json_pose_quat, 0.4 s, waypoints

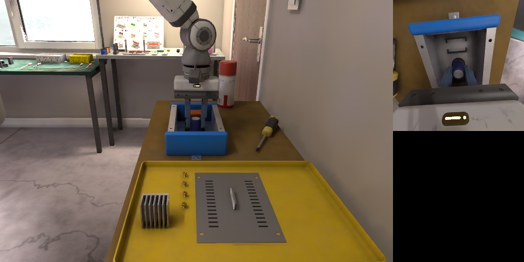R 535 428 47, -1 0 -100, -94 -35 1, 28. Camera 754 -218 332, -29 86 -41, 95 32 2
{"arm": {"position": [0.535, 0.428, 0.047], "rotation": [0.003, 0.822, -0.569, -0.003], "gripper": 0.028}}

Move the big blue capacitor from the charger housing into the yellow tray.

{"arm": {"position": [0.536, 0.418, 0.119], "rotation": [0.002, 0.822, -0.569, -0.003], "gripper": 0.001}}
